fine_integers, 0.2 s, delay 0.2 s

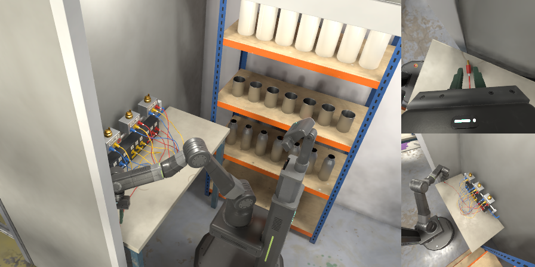R 495 446 861, -17 33 -93, 89 46 0, 24. Base. Camera -249 1150 2256, 33 -68 -66, -88 -47 4
49468,44558,86094,-14526,-23956,-2881,2354,0,0,0

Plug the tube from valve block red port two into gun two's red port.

49451,44601,85236,-14559,-23934,-2882,2354,2,-3,0
